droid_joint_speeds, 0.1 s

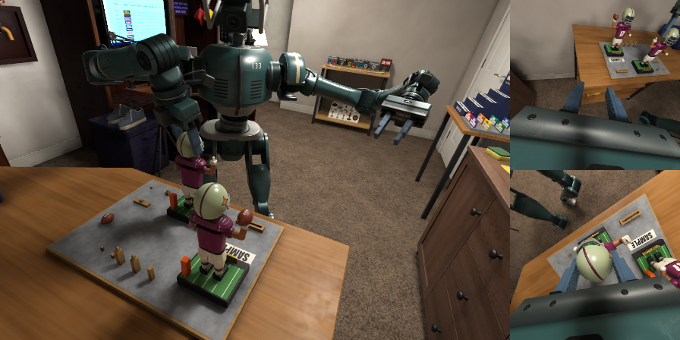R joints 101 33 -84 73 -69 102 -82, 514 -156 1027, -16 21 -97, 80 61 0, 55. L joints 52 68 -26 89 -69 72 -39, 534 347 1062, 51 -67 -54, -79 -61 -1, 40. Torso joints 327. Base. Camera 1091 -107 1306, -84 17 -51, 15 99 7

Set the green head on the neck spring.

[-0.02, 0.01, 0.00, 0.02, -0.01, -0.02, 0.00, 0.59, 0.00, 0.00, 0.00, 0.00, 0.00, 0.00, 0.00, 0.64, 0.000, 0.000, 0.000, 0.00]
